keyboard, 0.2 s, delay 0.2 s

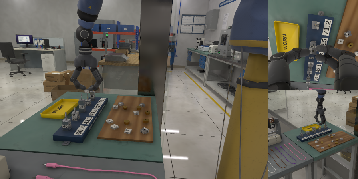R -227 261 791, 0 100 0, 100 0 -2, 16, tips 0 -21 159, 15 18 160, -15 18 161. Base. Camera 373, 1 31 95, 100 -3 0

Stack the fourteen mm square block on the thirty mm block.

> x15
